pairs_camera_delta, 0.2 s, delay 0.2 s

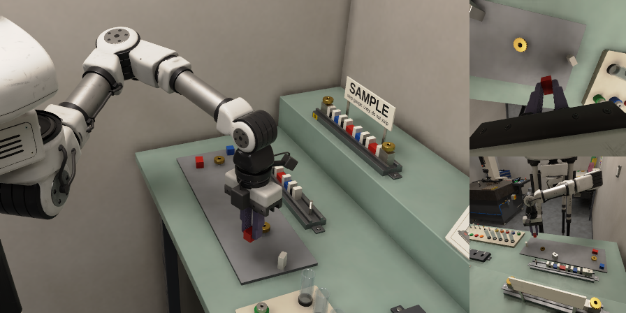R 35 146 1045, 0 86 52, 70 37 -61, 19. Base. Camera 751, 1 -85 -52

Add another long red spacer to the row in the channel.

position x=+61 y=-50 z=+73 rotation rx=+0.2 ry=-35.9 rz=-21.6 grip=-8 | base forward=+0 left=+0 turn_left=+0.0
